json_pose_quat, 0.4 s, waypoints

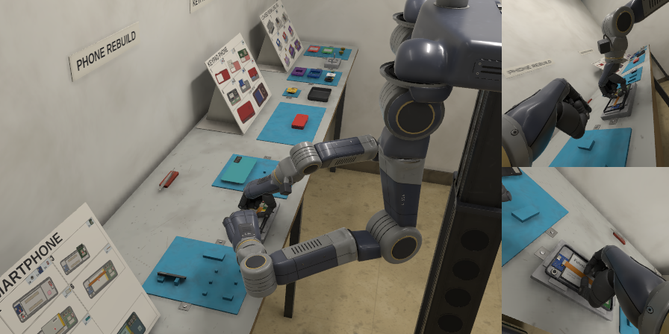R 425 -6 19, 6 -2 -100, 100 4 5, 0, tips 17 35 106, 19 55 108, 7 43 71, -10 40 63, -21 40 57. L 409 157 92, 35 -64 -68, -32 60 -73, 0, tips 21 -44 80, 17 -46 124, 6 -44 74, -10 -40 66, -23 -39 60. Base. Camera 120 1131 849, 24 -84 -49, -96 -28 2
{"right": {"position": [0.425, -0.006, 0.019], "rotation": [0.025, 0.694, 0.720, 0.014], "gripper": 0.000, "thumb": [0.017, 0.035, 0.106], "index": [0.019, 0.055, 0.108], "middle": [0.007, 0.043, 0.071], "ring": [-0.010, 0.040, 0.063], "little": [-0.021, 0.040, 0.057]}, "left": {"position": [0.409, 0.157, 0.092], "rotation": [0.098, -0.224, 0.889, -0.386], "gripper": 0.000, "thumb": [0.021, -0.044, 0.080], "index": [0.017, -0.046, 0.124], "middle": [0.006, -0.044, 0.074], "ring": [-0.010, -0.040, 0.066], "little": [-0.023, -0.039, 0.060]}, "base": [0.000, 0.000, 0.000]}

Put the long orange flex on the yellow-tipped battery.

{"right": {"position": [0.426, -0.006, 0.019], "gripper": 0.006, "thumb": [0.017, 0.031, 0.107], "index": [0.018, 0.062, 0.108], "middle": [0.007, 0.043, 0.075], "ring": [-0.009, 0.040, 0.066], "little": [-0.021, 0.040, 0.059]}, "left": {"position": [0.409, 0.156, 0.092], "rotation": [0.098, -0.223, 0.892, -0.381], "thumb": [0.022, -0.045, 0.081], "index": [0.017, -0.048, 0.124], "middle": [0.006, -0.044, 0.075]}, "base": [0.000, -0.001, 0.001]}
